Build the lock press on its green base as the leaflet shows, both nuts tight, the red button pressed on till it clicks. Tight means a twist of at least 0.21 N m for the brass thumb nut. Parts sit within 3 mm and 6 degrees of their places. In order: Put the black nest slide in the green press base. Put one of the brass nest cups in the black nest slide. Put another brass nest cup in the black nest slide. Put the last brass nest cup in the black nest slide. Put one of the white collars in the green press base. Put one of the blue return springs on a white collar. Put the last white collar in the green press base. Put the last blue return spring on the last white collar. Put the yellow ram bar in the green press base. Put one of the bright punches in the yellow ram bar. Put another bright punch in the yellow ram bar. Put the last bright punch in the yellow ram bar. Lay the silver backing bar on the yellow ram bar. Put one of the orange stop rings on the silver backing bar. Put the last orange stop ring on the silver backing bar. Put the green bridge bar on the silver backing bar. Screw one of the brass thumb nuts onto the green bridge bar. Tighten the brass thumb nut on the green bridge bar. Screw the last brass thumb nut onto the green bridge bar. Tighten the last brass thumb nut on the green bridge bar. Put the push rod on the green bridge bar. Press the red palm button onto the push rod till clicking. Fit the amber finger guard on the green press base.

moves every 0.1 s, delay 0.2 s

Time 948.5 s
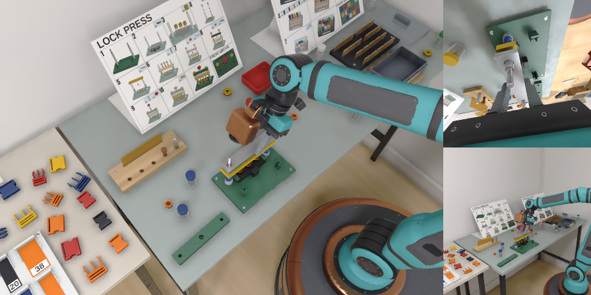C557 R522711384466589470565500424031

R501501500501500500509
hold
R500499499500500500500
R500495499
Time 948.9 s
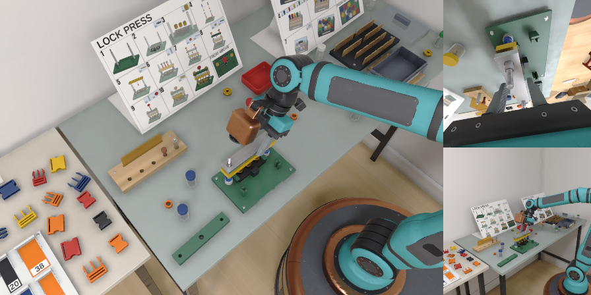C557 R522711384466589471565500424041

R500487499500501500500
R496475500501503499500
R488462501502506497500
R472462501504510495500
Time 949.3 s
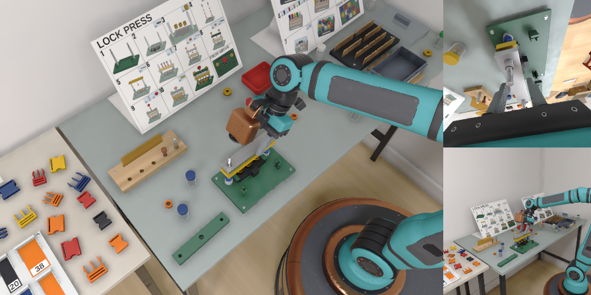C557 R522710384466589471564500423040

R454474502505514493500
R440493501506517491494
R432510499506520490500
R431520493506521489500
